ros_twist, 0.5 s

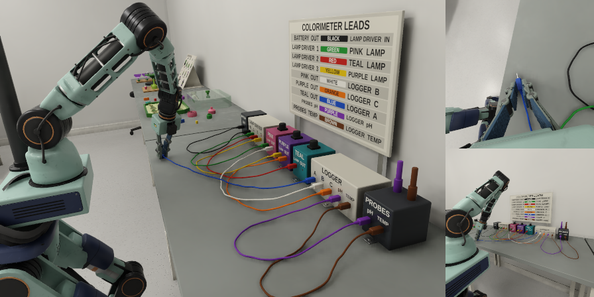R 349 350 806, -17 39 -91, 92 39 0, 13. Base. Camera 233 -973 1266, 25 91 -33, 95 -29 -7

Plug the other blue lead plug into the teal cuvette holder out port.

twist: {linear: {x: 0.049, y: -0.059, z: 0.089}, angular: {x: 0.00, y: -0.01, z: -0.27}}
gripper: {position: 0.000}
cmd_vel: {linear: {x: 0.000, y: 0.000}, angular: {z: 0.000}}
